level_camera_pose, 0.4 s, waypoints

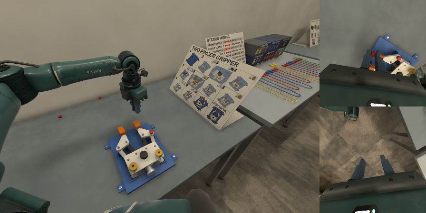R 425 285 156, 0 100 0, -10 0 100, 44. L -103 376 427, 0 100 1, 75 0 -67, 14. Base. Head 15 40. Camera 484, 0 64 76, 100 0 0
R606571289500600500490500600044 L474594357500600501575500433014 B500500500 E500500

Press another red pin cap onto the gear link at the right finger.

L482597335500600500571500430007
